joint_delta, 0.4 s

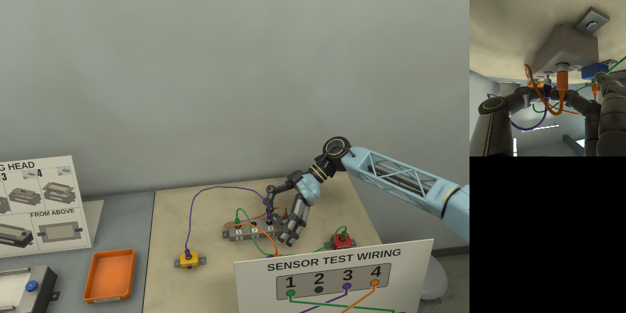R joints 47 97 77 78 146 -76 -7, 727 87 923, -36 76 -53, -91 -42 1, 6, tips 0 -16 159, 30 93 177, 0 13 160, -30 94 177. Torso joints 617. Base. Camera 169 183 1719, 72 1 -69, -3 -100 -4

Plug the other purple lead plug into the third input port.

R503509500499497504488494t500511493i500500500m500485492r500500500
